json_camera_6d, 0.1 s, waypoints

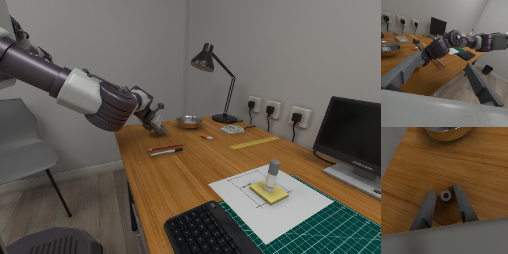R -146 26 905, 33 51 79, 85 22 -49, 41. L -374 -141 755, 92 23 -31, -37 25 -90, 104. Camera 348, 4 -94 -34
{"right": {"position": [-0.146, 0.026, 0.905], "rotation": [0.422, -0.830, 0.365, 0.846, 0.216, -0.488], "gripper": 0.041}, "left": {"position": [-0.374, -0.141, 0.755], "rotation": [0.132, -0.939, -0.318, -0.368, 0.252, -0.895], "gripper": 0.104}}

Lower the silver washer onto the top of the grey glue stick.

{"right": {"position": [-0.146, 0.028, 0.906], "rotation": [0.422, -0.831, 0.362, 0.846, 0.217, -0.487], "gripper": 0.041}, "left": {"position": [-0.374, -0.141, 0.755], "rotation": [0.131, -0.939, -0.319, -0.368, 0.253, -0.895], "gripper": 0.104}}
